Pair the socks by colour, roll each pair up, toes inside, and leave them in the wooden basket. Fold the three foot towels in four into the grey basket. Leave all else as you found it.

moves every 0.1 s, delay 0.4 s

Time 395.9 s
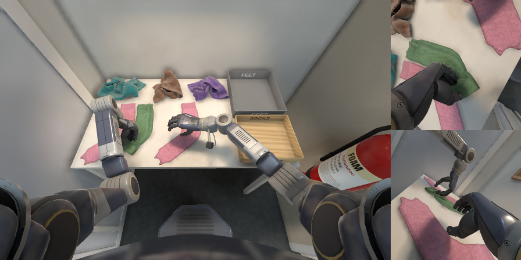C558 R477660346444582511420443517050t515514625i521579626m504579625r487580622l473582610e570621276 L419668335473585454457447427026t515474624i521432626m504433625r488432622l473430609e443626271 E500558

hold
Lt500495500i500507500m500505500r500506500l500505500
L500500499501500500500
L500500498501500499500t500495500i500508499m500506500r500506500l500505500
L500500498502500499500t500496500i500508499m500506500r500506500l500505500
L499501498502500499500t500496500m500506500r500506500l500505500
L499501497502500499500t500496500i500505500m500506500r500506500l500506500
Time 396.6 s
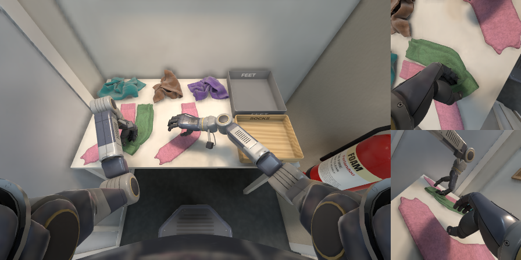C558 R477660346444582511420443517050t515514625i521579626m504579625r487580622l473582610e570621276 L419668335473585454457447427020t515471624i521436626m504435626r488435622l473432610e443626270 E500558

Lt500495500i500505500m500506500r500506500l500506500
L500500497501500499500t500495500i500505500m500506500r500506500l500506500
L499501498502500499500t500495500i500505500m500506500r500506499l500506500
L499501498502500499500t500494500i500506499m500506500r500506499l500506500
L500500498t500493499l500506500
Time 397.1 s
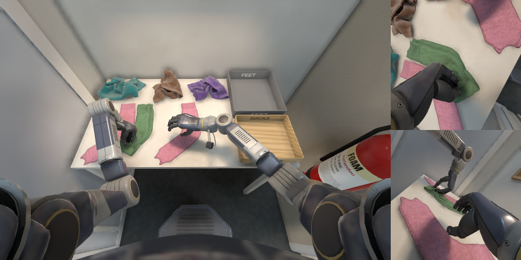C558 R477660346444582511420443517050t515514625i521579626m504579625r487580622l473582610e570621276 L418669334474587457456450426004t515465624i521446625m504444626r487444622l473441610e443627269 E500558

L500500498i499504499m500502499r500502500
L500500499501500500500t501490497i498506498m500503498
Lt501486495i498509497m501504497
Lt501483494i499510496m501505497
hold
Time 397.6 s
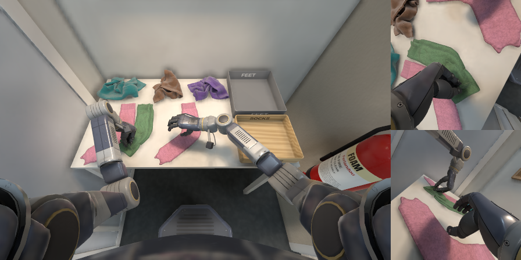C558 R477660346444582511420443517050t515514625i521579626m504579625r487580622l473582610e570621276 L418669334475588459455452425000t515462626i522449626m504451627r487453621l472450610e443627267 E500558

hold
L500497498502500498500
L499495496505500497500
L498494495507500496500
L497493494509500495500
L497493493510500494500
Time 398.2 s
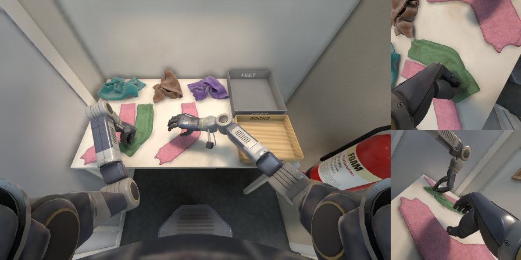C558 R477660346444582511420443517050t515514625i521579626m504579625r487580622l473582610e570621276 L418670334476588460455453424000t515462625i522449626m504451626r487453621l472451610e443627267 E500558

L496493492511500493500
L495494491512500493500
L495496491512500493500
L495496490511500493500
L494497489511500493500
